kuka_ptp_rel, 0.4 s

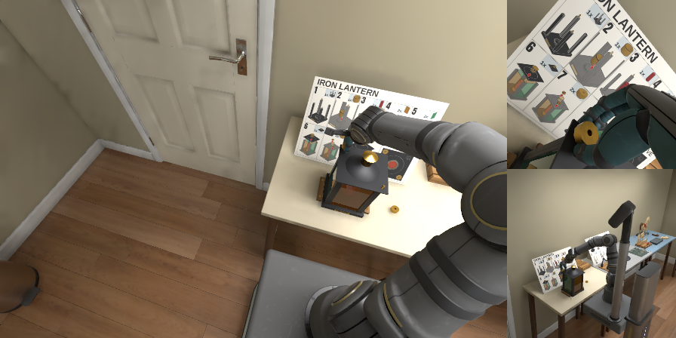R joints 41 24 52 113 -62 29 63, 526 28 193, -3 0 -100, 99 -16 -3, 18, tips 10 24 104, 20 55 105, 6 55 105. Torso joints 567. Base. Head 16 56. Camera 7 178 747, 54 15 -83, 28 -96 0

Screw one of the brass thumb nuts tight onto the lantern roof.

PTP_REL {A1 -18.64, A2 11.46, A3 -8.22, A4 -17.84, A5 4.79, A6 35.32, A7 34.64}
GRIP(3.6)
SET_thumb({thumb_x 0.8, thumb_y -2.1, thumb_z 0.9})
SET_index({index_x -0.2, index_y -0.5, index_z 0.6})
SET_middle({middle_x -0.8, middle_y -0.2, middle_z 0.2})
